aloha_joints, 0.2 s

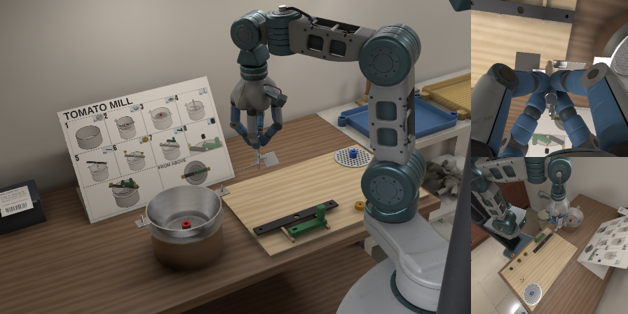R joints 24 -44 -1 95 2 86 -18, 512 41 241, 0 0 -100, 80 61 0, 6, tips 0 -12 156, 14 0 157, 0 13 157, -11 0 157. Torso joints 553. Camera -303 773 861, 66 -54 -52, -66 -75 -6
[0.416, -0.771, -0.017, 1.659, 0.026, 1.503, -0.322, 0.04, 0.000, -0.012, 0.156, 0.014, 0.000, 0.157, 0.000, 0.013, 0.157, -0.011, 0.000, 0.157, 0.553]

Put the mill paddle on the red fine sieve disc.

[0.284, -0.742, 0.082, 1.531, 0.003, 1.529, -0.204, 0.00, 0.000, 0.001, 0.149, -0.007, 0.000, 0.144, 0.000, -0.008, 0.144, 0.009, 0.000, 0.144, 0.553]
